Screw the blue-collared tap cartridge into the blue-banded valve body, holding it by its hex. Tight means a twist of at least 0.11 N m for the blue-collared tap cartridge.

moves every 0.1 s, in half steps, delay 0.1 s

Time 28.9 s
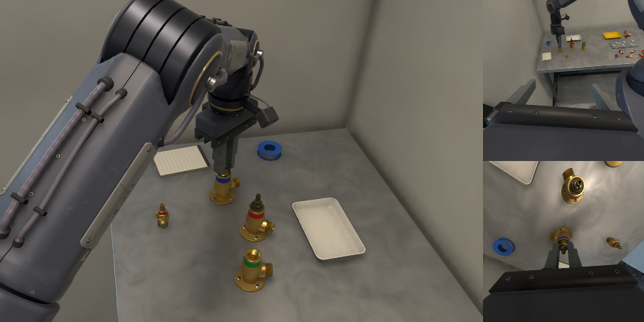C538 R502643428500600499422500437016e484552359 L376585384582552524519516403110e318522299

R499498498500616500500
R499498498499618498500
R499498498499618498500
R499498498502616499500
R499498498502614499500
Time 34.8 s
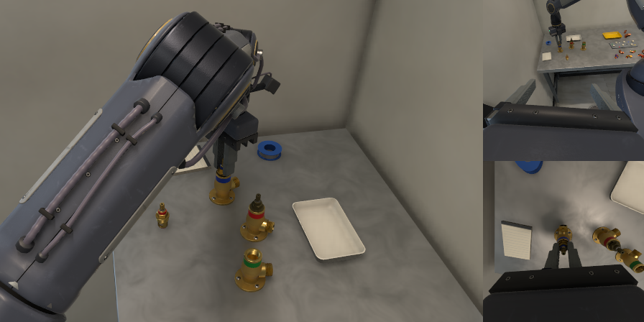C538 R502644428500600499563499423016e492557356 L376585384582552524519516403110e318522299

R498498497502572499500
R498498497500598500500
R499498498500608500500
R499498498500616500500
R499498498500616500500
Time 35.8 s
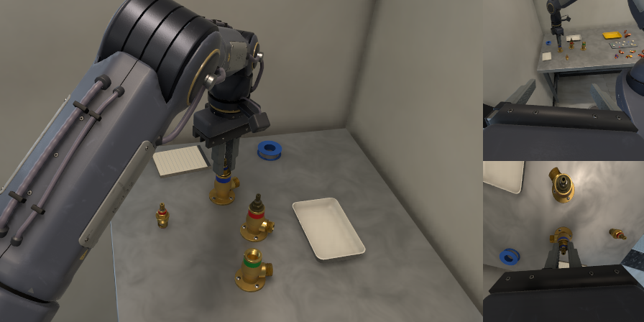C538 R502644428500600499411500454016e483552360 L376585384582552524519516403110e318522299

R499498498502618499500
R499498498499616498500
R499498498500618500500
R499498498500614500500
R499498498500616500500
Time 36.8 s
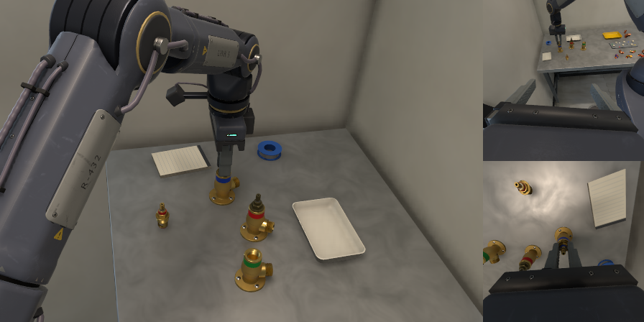C538 R502644428500600499505501600016e471551365 L376585384582552524519516403110e318522299

R499498498500616500500
R499498498499616498500
R499496498499614498500
R499496498501604497500
R499496498502588499511
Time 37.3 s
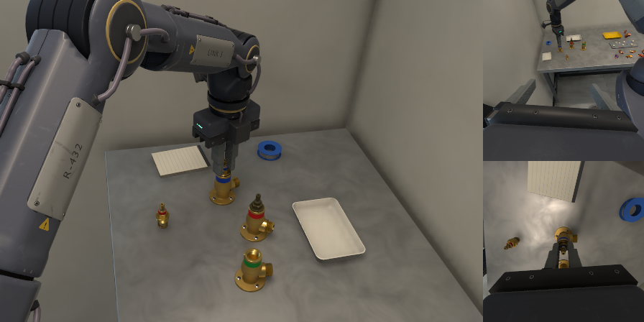C538 R502644428500600499589501546016e464552368 L376585384582552524519516403110e318522299

R499496498500552500500
hold
hold
hold
hold
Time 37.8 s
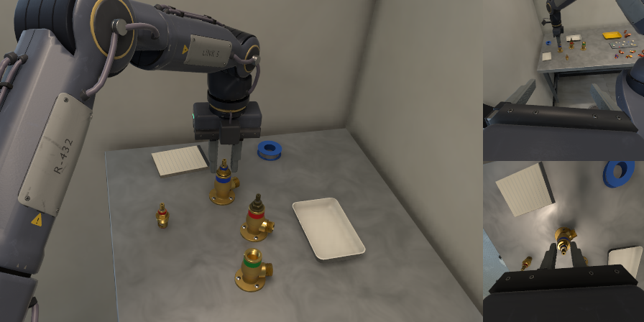C538 R502644429500600499599500516027e463552369 L376585384582552524519516403110e318522299

hold
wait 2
R500500496500454500500
R500500496500408500500
R499498498500386500500
R497498499500382500500
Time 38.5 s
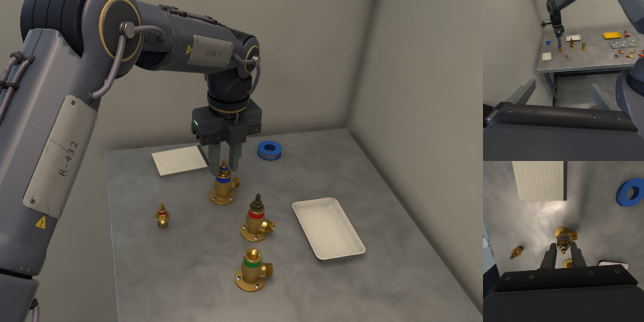C538 R502644428500600499577500564027e466552367 L376585384582552524519516403110e318522299

R499498498500384500500
R499498498501384502500
R501498497501384502500
R501498497500384500500
R499498498500384500500
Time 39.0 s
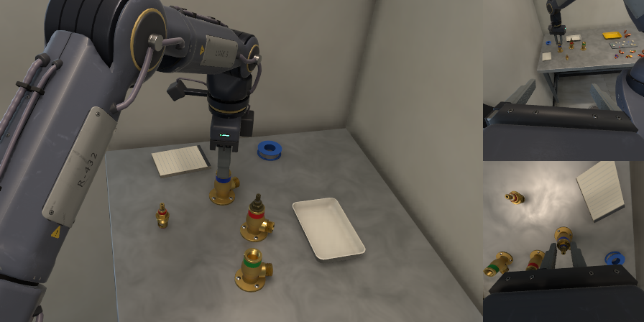C538 R502644428500600500484500599027e473551364 L376585384582552524519516403110e318522299

R499498498500382500500
R499498498500384500500
R499498498500386500500
R499498498500382500500
R499498498500384500500
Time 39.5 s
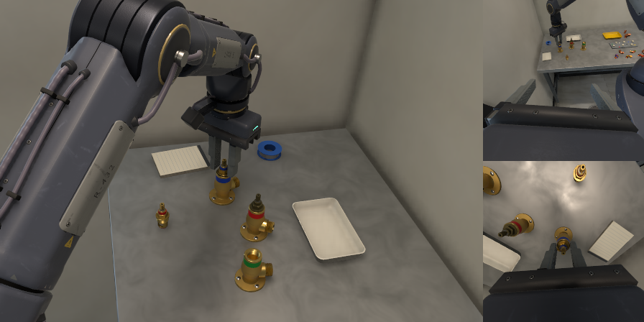C538 R502644429501600500406501535027e479551361 L376585384582552524519516403110e318522299

R498498497498384501500
R498498497498382501500
R499498498500384500500
R499498498500382500500
R501498497500384500500
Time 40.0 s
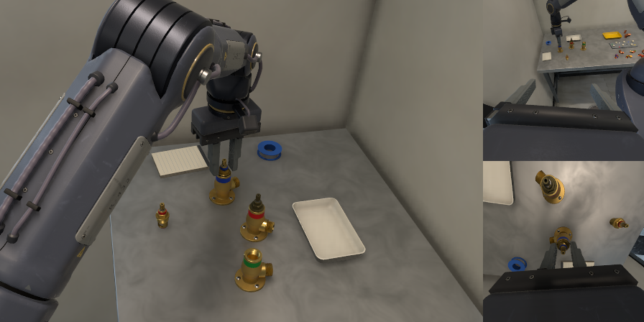C538 R502644428500600499423500436027e484553359 L376585384582552524519516403110e318522299

R499498498500392500500
R499498498500430500500
R498500497500472500500
hold
R499498498500500500473
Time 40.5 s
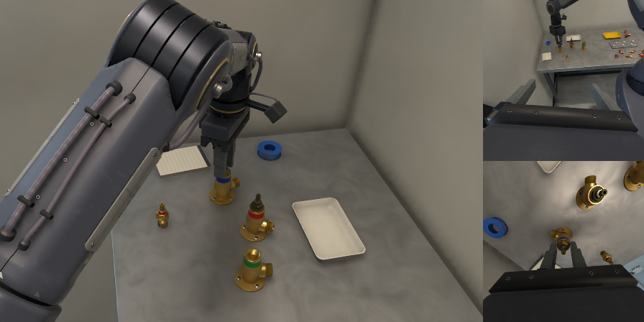C538 R502644428500600499465500406027e487554358 L376585384582552524519516403110e318522299

hold
hold
hold
hold
hold
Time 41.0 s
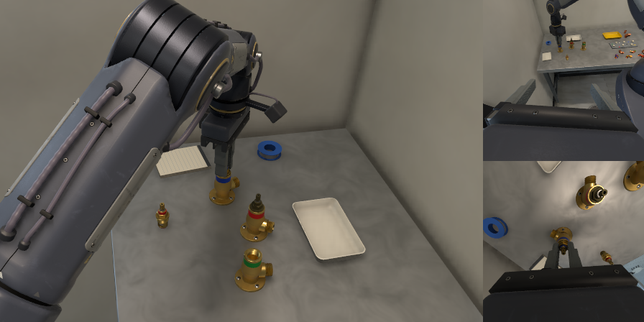C538 R502644428500600499465499406016e487554358 L376585384582552524519516403110e318522299

R499498498500506500500
R499498498500538500500
R499498498502574499500
R499498498502598499500
R499498498502610499500
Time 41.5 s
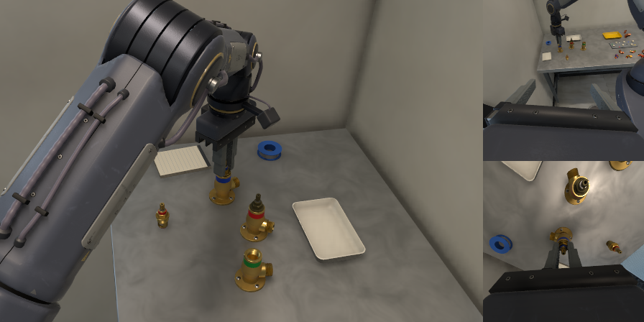C538 R502644428500600499427500431016e485553359 L376585384582552524519516403110e318522299

R499498498500614500500
R499498498500618500500
R499498498502616499500e484498508
R499498498502616499500
R499498498500616500500
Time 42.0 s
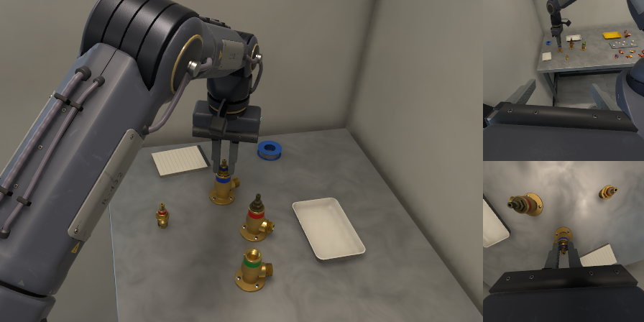C538 R502644428500600500404500528016e480552361 L376585384582552524519516403110e318522299

R499498498500616500500
R499498498499616498500
R499498498499616498500
R499498498500614500500
R499498498502616499500
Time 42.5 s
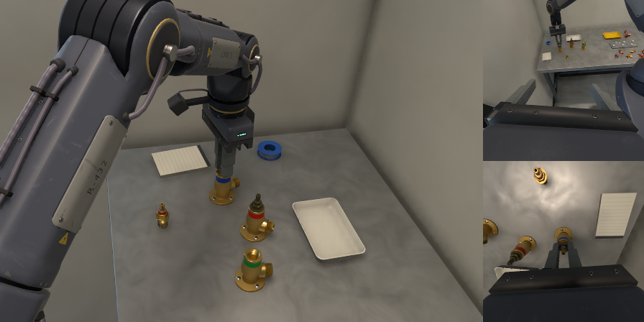C538 R502644428500600499476500597016e474551364 L376585384582552524519516403110e318522299

R499498498501618497500
R499498498499616498500
R499498498500614500500
R499498498502612499500
R499498498500606500500
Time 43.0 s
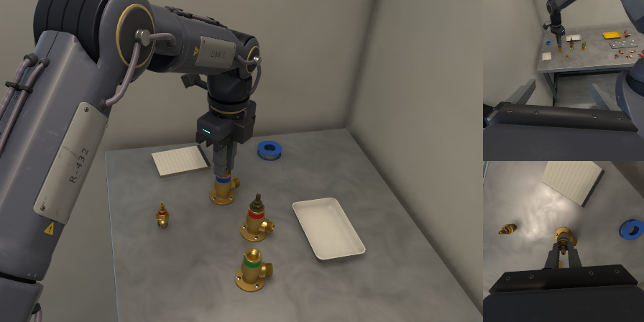C538 R502644428500600500572500569016e467552367 L376585384582552524519516403110e318522299

R499498498500596500500
R499498498499582498500
R499498498499570498500
R499498498502550499500
R499498498502536499500
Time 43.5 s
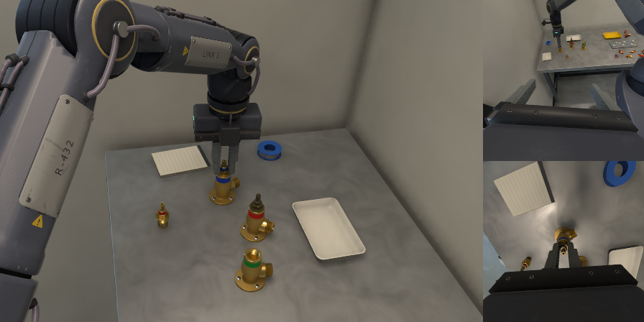C538 R502644428500600499600500508016e463553369 L376585384582552524519516403110e318522299

R499498498500520500500
hold
hold
R499498498500502500526
hold
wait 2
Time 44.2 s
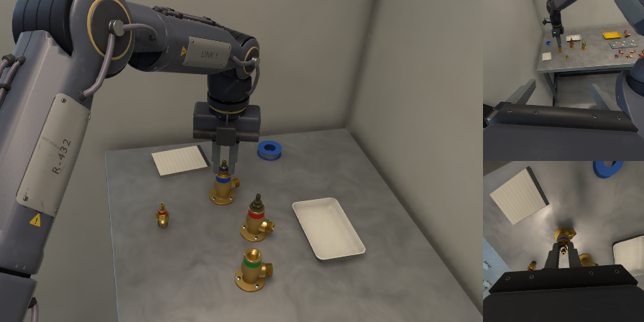C538 R502644428500600499600500500021e462553369 L376585384582552524519516403110e318522299

hold
hold
R500494496
R499474494502500499500
R496450493505500497500
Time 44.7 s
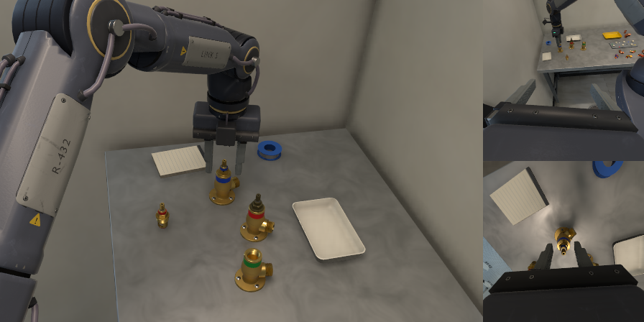C538 R502644428500600499600500499042e462552368 L376585384582552524519516403110e318522299

R491436482516500492500
R486432471528500487500
R482446460533500484500
R481462458533500484500
R483472461526500489500
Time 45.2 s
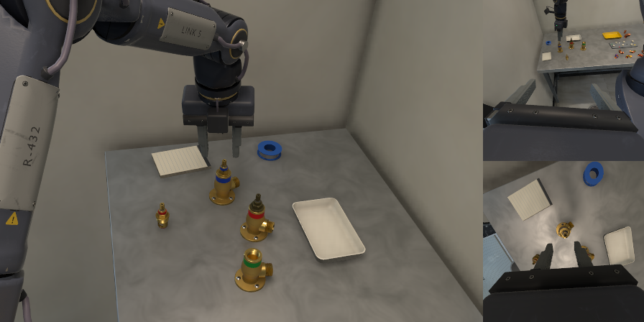C538 R499629422509598520600491498042e457533350 L376585384582552524519516403110e318522299

R485472469519500493500
R491480482510500496500
R496492493503500498500
hold
hold
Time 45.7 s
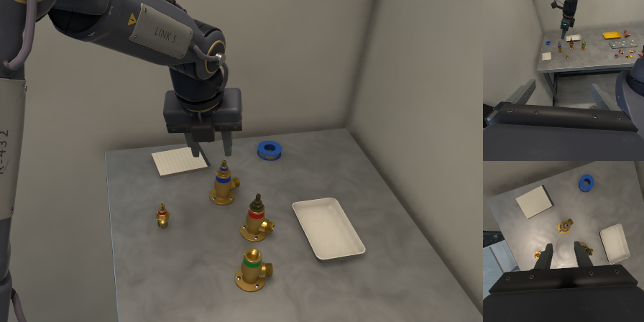C538 R496625417514594531599486497042e456527341 L376585384582552524519516403110e318522299

hold
hold
hold
hold
hold
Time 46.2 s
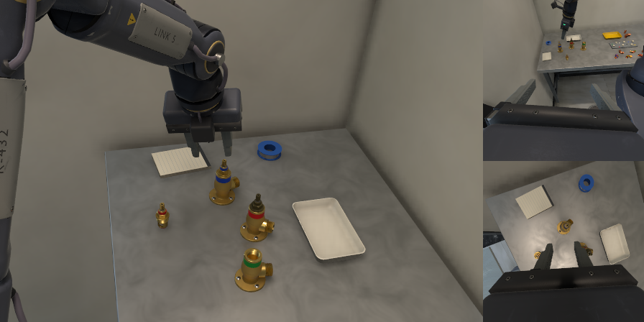C538 R496625417514594531599486497042e456527341 L376585384582552524519516403110e318522299

hold
hold
hold
hold
hold
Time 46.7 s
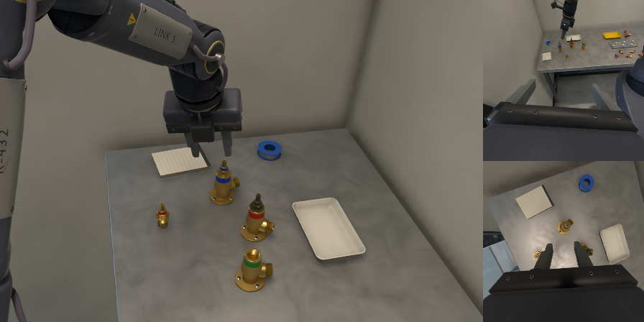C538 R496625417514594531599486497042e456527341 L376585384582552524519516403110e318522299

done
